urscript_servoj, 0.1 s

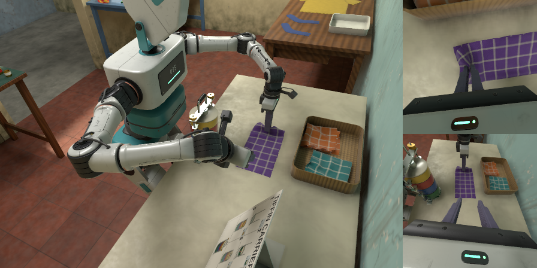R joints 112 66 -102 87 -44 74 -60, 506 -247 228, 14 69 -71, 98 -20 0, 49. L joints 86 29 -88 85 87 -88 55, 514 126 36, 0 -3 -100, -3 -100 3, 9. Torso joints 291. Base. Camera 661 -837 855, -33 67 -66, 92 39 -6
servoj([1.9505, 1.1442, -1.7794, 1.5265, -0.7607, 1.2903, -1.0385]) # right
rq_move(158) # right
servoj([1.4968, 0.5048, -1.5285, 1.4921, 1.5196, -1.5437, 0.9574]) # left
rq_move(237) # left
set_torso([0.291])
set_base([0.000, 0.000, 0.0000])

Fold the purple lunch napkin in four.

servoj([1.4846, 0.5088, -1.5375, 1.4951, 1.5026, -1.5348, 0.9570]) # left
rq_move(245) # left
set_base([0.000, 0.000, -0.0003])
